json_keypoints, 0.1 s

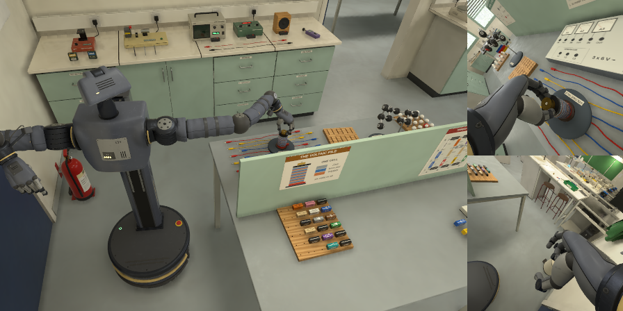R 356 -203 360, -12 17 -98, 82 57 0, 40, tips 15 9 116, 15 85 117, 7 43 74, -10 40 66, -22 39 59. L -141 844 128, 0 0 -100, -37 -93 0, 23, tips 18 -27 125, 24 -65 125, 7 -65 125, -9 -40 60, -21 -40 54. Base. Camera 1147 358 1238, -71 11 -70, 13 99 3
{"right": {"points": [370.0, -223.3, 477.0, 331.1, -220.3, 359.5, 380.9, -186.0, 359.5], "thumb": [15.5, 8.6, 116.1], "index": [15.0, 84.9, 116.9], "middle": [6.7, 43.1, 73.8], "ring": [-9.8, 40.4, 66.3], "little": [-21.8, 39.3, 59.1]}, "left": {"points": [-140.6, 843.4, 248.0, -149.0, 823.6, 128.0, -133.2, 863.7, 128.0], "thumb": [17.8, -26.8, 124.6], "index": [24.1, -64.5, 125.0], "middle": [6.7, -65.3, 125.4], "ring": [-9.4, -40.4, 60.2], "little": [-21.3, -40.0, 53.9]}, "base": [0.0, 0.0, 0.000]}

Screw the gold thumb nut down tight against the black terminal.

{"right": {"points": [371.1, -223.1, 476.6, 332.2, -220.1, 359.2, 382.0, -185.8, 359.1], "thumb": [15.4, 8.5, 116.1], "index": [14.6, 84.5, 117.3], "middle": [6.7, 43.8, 73.3], "ring": [-9.9, 40.5, 66.3], "little": [-21.7, 39.2, 59.1]}, "left": {"points": [-141.0, 844.2, 248.4, -141.0, 820.3, 128.4, -141.2, 868.0, 128.4], "thumb": [16.2, -23.7, 124.6], "index": [24.1, -67.1, 125.0], "middle": [6.7, -68.7, 125.3], "ring": [-9.4, -40.7, 60.4], "little": [-21.2, -40.0, 54.5]}}
